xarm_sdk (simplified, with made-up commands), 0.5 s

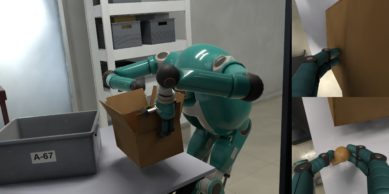R 406 47 805, 18 57 -80, 96 -30 1, 22, tips 0 -19 145, 12 20 147, -12 20 146. L 528 334 924, -11 -42 -90, -8 -90 43, 0, tips 0 9 145, 12 -8 146, -12 -8 146. Camera 1057 1126 1295, -50 -83 -25, -84 53 -8
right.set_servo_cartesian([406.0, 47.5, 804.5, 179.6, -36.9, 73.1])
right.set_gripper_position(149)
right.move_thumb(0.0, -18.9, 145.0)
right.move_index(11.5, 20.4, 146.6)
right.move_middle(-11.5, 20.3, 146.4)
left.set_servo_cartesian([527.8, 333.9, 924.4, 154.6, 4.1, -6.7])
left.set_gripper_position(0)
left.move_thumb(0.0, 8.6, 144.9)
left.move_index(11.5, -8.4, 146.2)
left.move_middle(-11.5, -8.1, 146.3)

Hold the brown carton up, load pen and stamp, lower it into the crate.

right.set_servo_cartesian([406.1, 47.6, 836.2, 179.8, -36.8, 72.9])
right.set_gripper_position(50)
right.move_thumb(0.0, -12.6, 143.1)
right.move_index(11.5, 14.1, 144.9)
right.move_middle(-11.5, 14.8, 144.8)
left.set_servo_cartesian([528.0, 334.1, 924.8, 154.4, 4.0, -6.9])
left.move_thumb(0.0, -8.6, 135.4)
left.move_index(11.5, 5.0, 140.1)
left.move_middle(-11.5, 6.5, 139.3)
